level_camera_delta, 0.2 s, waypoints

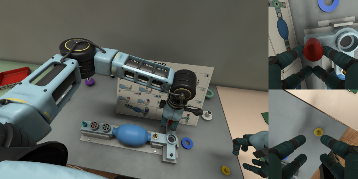R 354 453 97, 0 100 0, 32 0 -95, 23, tips 19 -20 131, 19 20 131, -19 20 131, -19 -20 131. L 137 492 239, 0 100 0, -30 0 -95, 25, tips 18 20 131, 19 -21 131, -19 -8 127, -19 7 127. Base. Camera 585, 0 77 64, 100 0 0

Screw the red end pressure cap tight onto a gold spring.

R500500500500500500501t500500500i500500500m500500500r500500500 L501499502500512500485t500490497i500513496m500501500r500499500 B500500500
